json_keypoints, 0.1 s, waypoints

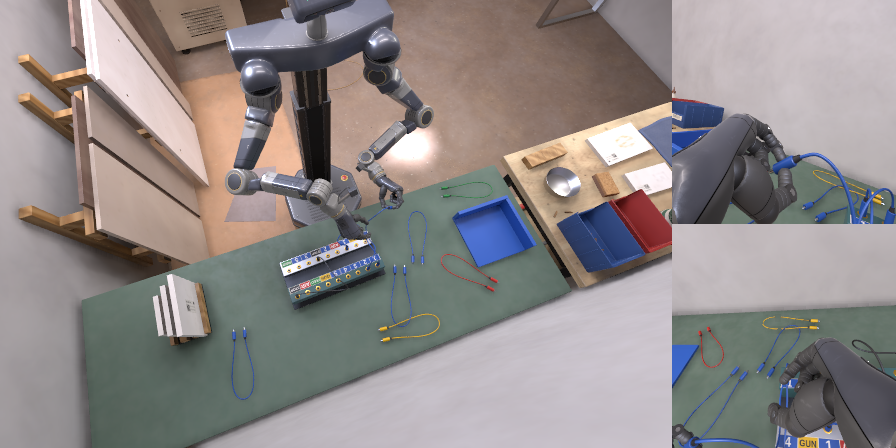R 572 -2 1097, 2 69 -73, 98 -16 -12, 14, tips 15 26 124, 15 68 125, 6 43 74, -10 40 66, -21 39 60. L 519 129 1041, 88 -27 -40, -46 -70 -55, 0, tips 17 -35 106, 19 -56 107, 6 -45 63, -10 -43 56, -22 -42 50. Base. Camera 875 -243 2131, -32 13 -94, 34 94 1
{"right": {"points": [569.5, -83.9, 1183.9, 555.0, 1.1, 1098.8, 588.5, -4.3, 1094.5], "thumb": [14.8, 26.2, 124.0], "index": [14.9, 67.6, 125.1], "middle": [5.9, 43.2, 73.8], "ring": [-9.7, 39.9, 65.9], "little": [-21.3, 39.0, 59.7]}, "left": {"points": [413.9, 161.3, 1088.4, 514.5, 122.3, 1035.0, 523.9, 136.5, 1046.2], "thumb": [17.3, -35.1, 105.8], "index": [19.1, -56.3, 107.0], "middle": [6.4, -44.6, 62.8], "ring": [-10.0, -43.0, 55.8], "little": [-22.0, -42.0, 50.4]}, "base": [0.0, 0.0, 0.000]}

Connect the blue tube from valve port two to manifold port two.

{"right": {"points": [530.1, -39.2, 1151.0, 507.7, 65.3, 1093.6, 542.3, 64.1, 1088.7], "thumb": [14.6, 26.0, 123.9], "index": [14.4, 67.3, 125.1], "middle": [6.7, 42.8, 73.7], "ring": [-9.8, 40.0, 65.2], "little": [-21.1, 39.0, 59.8]}, "left": {"points": [413.7, 160.8, 1089.6, 514.4, 122.5, 1035.9, 524.0, 136.8, 1047.6], "thumb": [20.2, -50.3, 97.8], "index": [21.8, -41.5, 97.2], "middle": [6.5, -44.1, 63.0], "ring": [-10.4, -42.4, 56.0], "little": [-21.4, -41.5, 50.7]}, "base": [0.2, -0.1, 0.000]}
